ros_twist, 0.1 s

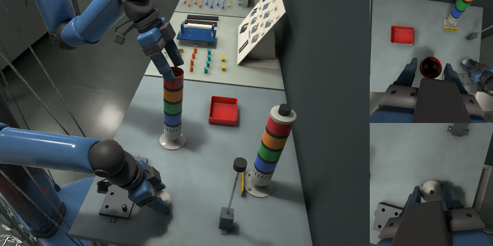R 461 -177 858, 45 16 -88, 34 -94 0, 55. L 466 68 1102, 47 -8 -88, -17 -98 0, 68. Base. Camera 544 -560 1503, -5 72 -69, 100 9 2

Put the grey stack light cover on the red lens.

right_twist: {linear: {x: 0.001, y: 0.052, z: 0.189}, angular: {x: 0.00, y: 0.00, z: 0.00}}
right_gripper: {position: 0.049}
left_twist: {linear: {x: 0.009, y: 0.129, z: 0.072}, angular: {x: 0.00, y: 0.00, z: 0.00}}
left_gripper: {position: 0.068}
cmd_vel: {linear: {x: 0.000, y: 0.000}, angular: {z: 0.00}}
